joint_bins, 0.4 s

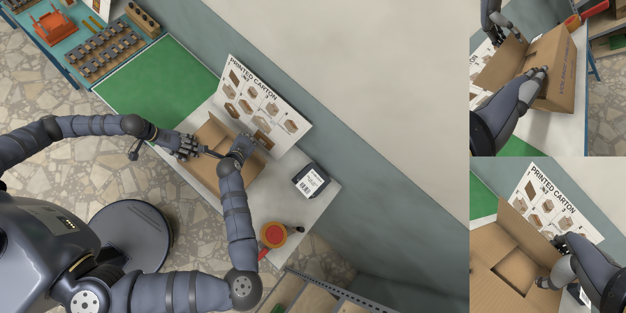R joints 105 56 -117 102 55 -42 61, 629 -272 1069, 16 2 -99, 98 9 16, 63, tips 15 9 124, 21 88 125, 4 86 125, -13 86 121, -27 88 109. L joints 44 16 -55 99 49 -67 -4, 502 -68 969, 6 -9 -99, -43 90 -11, 30, tips 55 -104 74, 28 -142 98, 4 -154 101, -18 -144 98, -40 -123 85. Torso joints 786. Base. Camera 314 -335 1969, 30 6 -95, 56 -82 13

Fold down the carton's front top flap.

135 130 120 141 153 112 118 138 128 128 128 129 126 128 128 128 128 128 128 128 128 128 128 128 128 128 128 128 129 128 39 128 128 128 128 127 128 129 130 129 128 127 127 128 128 128 129 128 128 128
